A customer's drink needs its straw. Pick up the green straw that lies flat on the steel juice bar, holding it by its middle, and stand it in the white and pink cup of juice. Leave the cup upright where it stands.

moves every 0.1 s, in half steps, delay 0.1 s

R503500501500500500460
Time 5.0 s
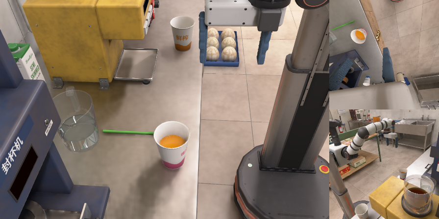C546 R543596369500600500599500489096e550547435

R488506503500494500460
R469514509502486499460
R445526515502476499466
R423536520503468501500
R412540525504464500500
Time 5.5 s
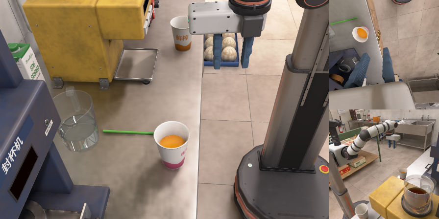C546 R534600372501600501600499503042e546551436

R411542528504464500500
R413542531503462501500
R414544533504462503500
R416544537504462503500
R415544539502462504500
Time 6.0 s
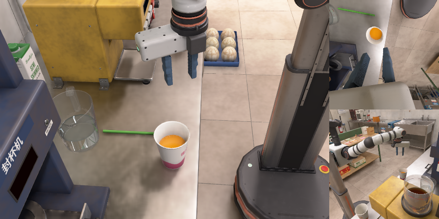C546 R509612380501600505593497537042e537563437

R415546541502462504500
R417546545502462504500
R422546549502462504500
R423546553500462504500
R427546556500462504500
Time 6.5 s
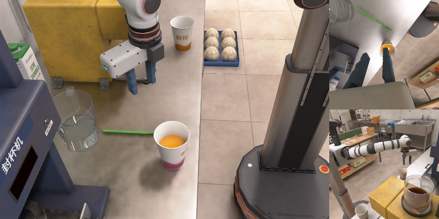C546 R487625392498600506574497568042e533573438

R430546558501462506500
R443540552501468506500
R458530541499476507500
R476516525500484504500
R495504512
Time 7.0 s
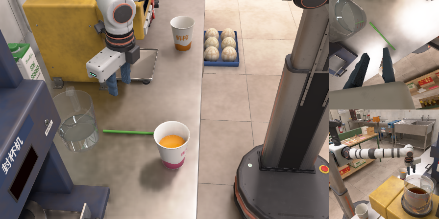C546 R471636405493600504552500586042e530582439

hold
hold
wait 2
R505500502
R505510502e499512503
R505524502e499528503
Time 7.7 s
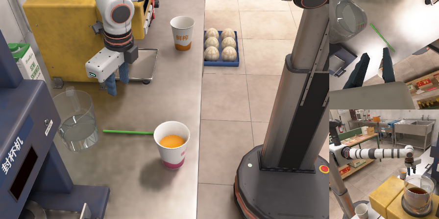C546 R470637405493600505550500586042e530583439

R505538502e500540500
R504550500e498546501
R504546500e498544501
R505540502e500542500
R505536502e500542500
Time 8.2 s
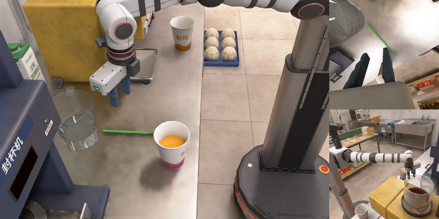C546 R470648405493600505550500586042e530593440

R505538502e500544500
R505540502e500544500
R505534502e500540500
R505520502e502530499
hold
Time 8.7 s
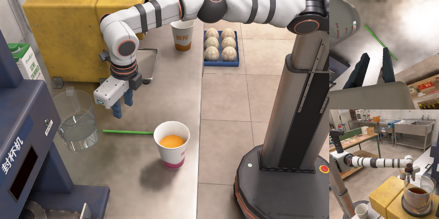C546 R470658405493600505550500586042e530604439

hold
hold
hold
hold
R504506498500492500500
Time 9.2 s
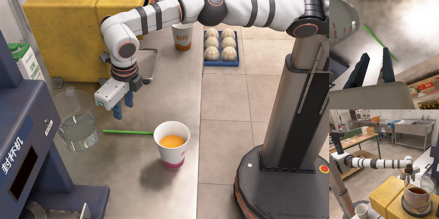C546 R470659405493600505550500586042e530605439

R505512496500484500500
R504522494498476501500
R504532494498472501500
R505538496500470500500
R505542496500470500500
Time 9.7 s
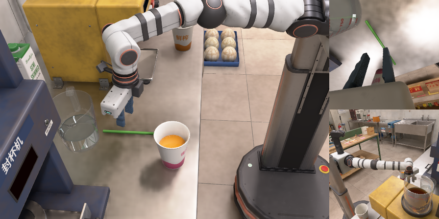C546 R470665404492600503533500595042e530607440

R505546496500470500500
R504548498498472501500
R504546500498482501500
R504542500
R503532501
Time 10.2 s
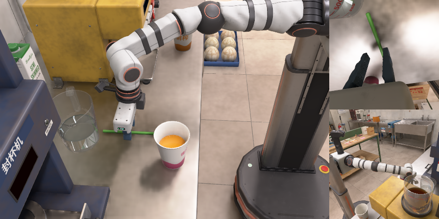C546 R470678403492600501510500599042e529612440

R503520501
hold
R505500502
hold
R505500502500500500467
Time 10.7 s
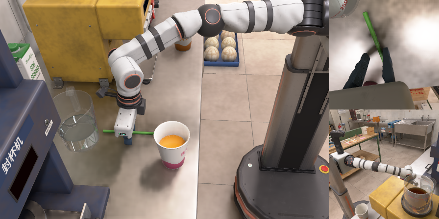C546 R470682403491600500511501599042e529613438

hold
hold
hold
hold
hold
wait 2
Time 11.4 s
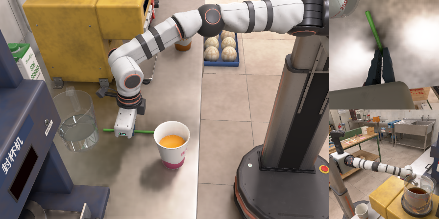C546 R470682403491600500511501599008e529613438

R510476497507500501500
R515450495513500505500
R522424491517500507500
R531408491520500510500
R538402491520498515500
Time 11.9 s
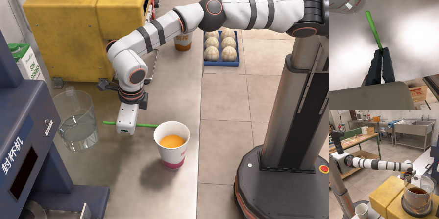C546 R472670401488599510511491599008e530608438

R539402490519498517500
R534404488515496522500
R527406487510494529500
R516414483504492531500
R509426478501492533500
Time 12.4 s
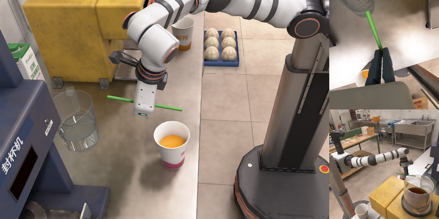C546 R480644397466592521510481598008e532597442

R506436475499492534500
R503438474498492532500
R502440472496490533500
R502442472494490534500
R503444474494490534500
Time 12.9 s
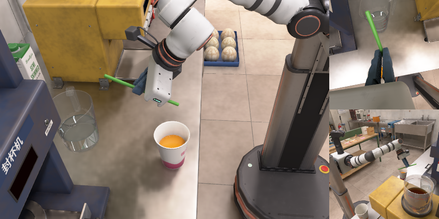C546 R481627390437576515507486599008e536588444

R503444474493492532500
R505444473492492533500
R506444475492490535500
R506444475494490534500
R507444477493490532500
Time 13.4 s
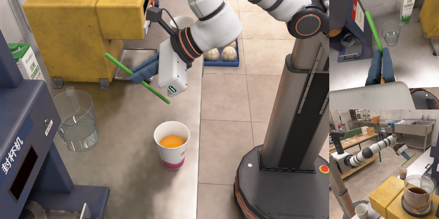C546 R481612383416553505502494600008e540581445

R508446476493490532500
R507446477493490532500
R506456481493492528500
R507468488496494520500
R505482493498496510500
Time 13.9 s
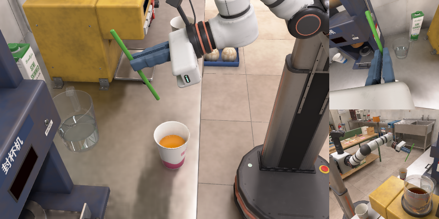C546 R483598377404528495495500600008e544575445

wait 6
R503498501
hold
hold
R503500501
R503508501e499512498
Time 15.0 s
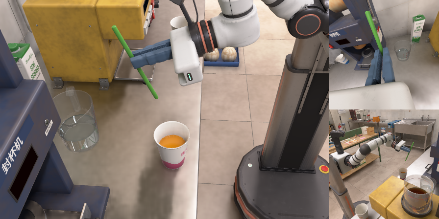C546 R483597376404526494493500600008e544575445

R503522501e499526498
R502536499e499538498
R502546499e496546500
R503550501e494548501
R503542501e496544500
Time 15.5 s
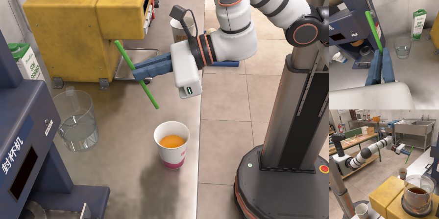C546 R483606376404526494493500600008e544582445

R504536500e499540498
R504536500e499540498
R503538501e497542499
R503538501e497542499
R503534501e500540500
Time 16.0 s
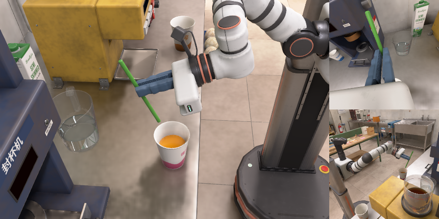C546 R483617376404526494493500600008e543593445

R503524501e504536500
R502510499
hold
hold
R503502501
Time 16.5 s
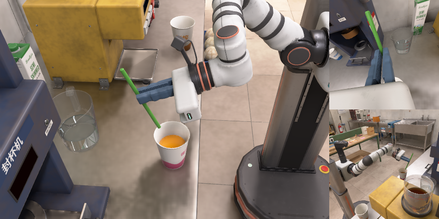C546 R483622376404526494493500600008e544599445

hold
hold
hold
R509520500
R515544499
R522564500
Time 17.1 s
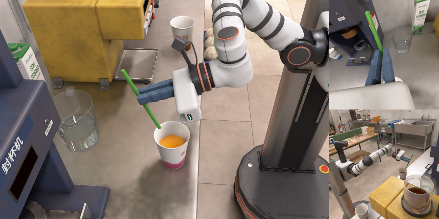C546 R483624376404526494493500600008e543600445

R528576502
R530582503
R532580502
R527566500
R522552500
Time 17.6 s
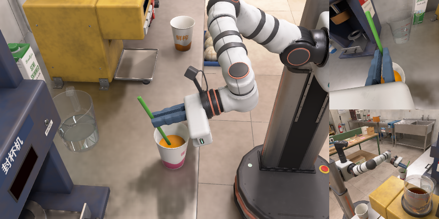C546 R490644377404526493493500600008e538608443

R516536501
R512524501
R507512501
hold
hold
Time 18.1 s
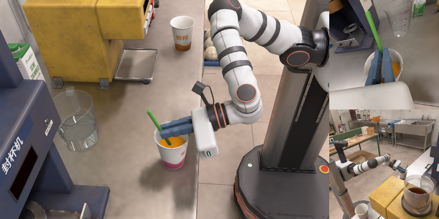C546 R494653377404526493493500600008e539608438

R503498501500500500516
hold
hold
R502500499
hold
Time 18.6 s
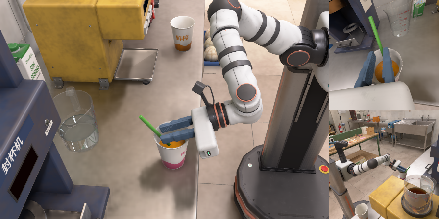C546 R494653377404526493493500600024e538608439

hold
R504496500
R516490501
R530480501
R546462502
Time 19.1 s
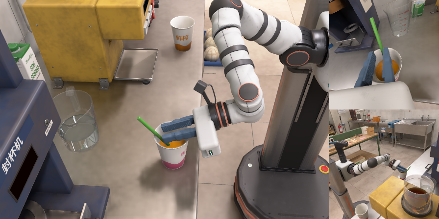C546 R496652377404526493493500600024e539606438

R555448502500500500536
R551444504
R541448502500502500540
R530456501500502500540
R521466501498500501540
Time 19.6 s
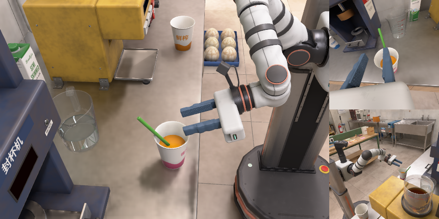C546 R508639378404526494494500600061e552592437

R512480501500500500530
R504492500500500500500
hold
hold
R503500501
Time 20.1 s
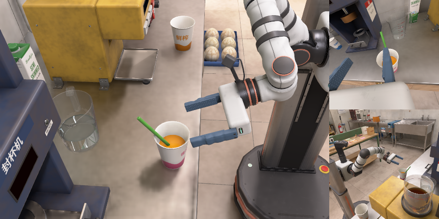C546 R509636378404526494493500600096e556589438

hold
hold
hold
hold
hold
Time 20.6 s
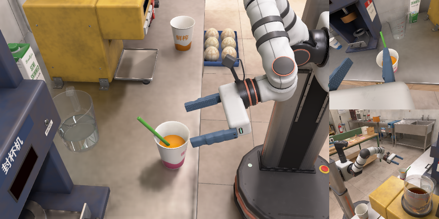C546 R510636378404526494494500600096e556589438

done
